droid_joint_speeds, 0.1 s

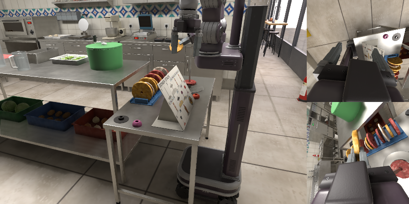R joints 67 14 32 135 -84 -61 43, 327 -317 1076, 83 27 -48, -10 -79 -61, 15. L joints 77 6 -10 133 0 45 -9, 126 477 1169, 2 10 -99, 93 -36 -1, 94. Torso joints 792. Base. Camera -49 1300 1328, 33 -85 -41, -94 -35 -3

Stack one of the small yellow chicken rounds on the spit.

[1.05, 0.53, -0.28, -0.16, -1.24, -0.57, 1.10, 1.00, 0.00, 0.00, 0.00, 0.00, 0.00, 0.00, 0.00, 0.00, 0.000, 0.000, 0.000, 0.00]
